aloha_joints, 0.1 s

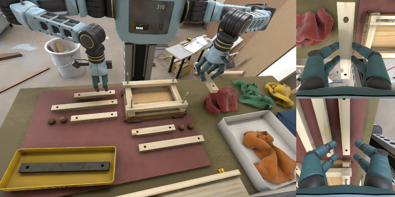R joints 88 78 -95 142 -95 86 64, 314 -233 88, 0 1 -100, -100 -2 0, 39, tips 18 -28 131, 19 28 131, -19 28 131, -19 -28 131. L joints 102 64 -90 127 -79 95 -26, 377 214 181, 0 0 -100, 3 -100 0, 20, tips 19 18 131, 19 -18 131, -19 -19 131, -19 18 130. Torso joints 666. Base. Camera 790 -162 551, -62 20 -76, 17 98 12
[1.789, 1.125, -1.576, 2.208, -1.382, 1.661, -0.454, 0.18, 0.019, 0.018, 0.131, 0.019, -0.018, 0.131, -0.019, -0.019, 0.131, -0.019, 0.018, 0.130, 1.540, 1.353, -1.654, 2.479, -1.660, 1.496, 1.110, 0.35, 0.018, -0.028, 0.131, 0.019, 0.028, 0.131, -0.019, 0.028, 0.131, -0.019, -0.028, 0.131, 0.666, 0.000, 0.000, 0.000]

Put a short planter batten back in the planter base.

[1.789, 1.124, -1.577, 2.207, -1.382, 1.663, -0.454, 0.05, 0.019, 0.004, 0.126, 0.019, 0.003, 0.121, -0.019, 0.001, 0.123, -0.019, -0.001, 0.122, 1.477, 1.478, -1.699, 2.463, -1.756, 1.443, 0.972, 0.35, 0.018, -0.027, 0.131, 0.019, 0.028, 0.131, -0.019, 0.027, 0.131, -0.019, -0.028, 0.131, 0.666, 0.000, 0.000, 0.000]
